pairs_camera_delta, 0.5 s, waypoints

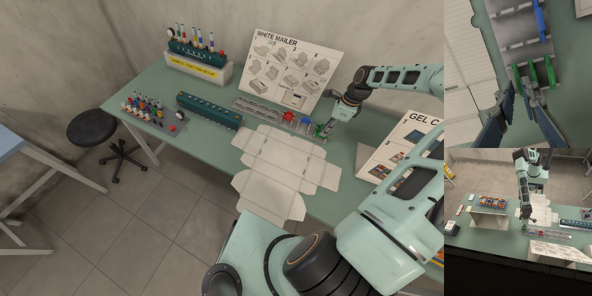R 467 -78 790, -1 52 85, 49 -74 45, 15. Base. Camera 703, 0 -51 -86

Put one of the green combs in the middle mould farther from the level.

position x=+0 y=+5 z=+9 rotation rx=+0.1 ry=+0.1 rz=+0.0
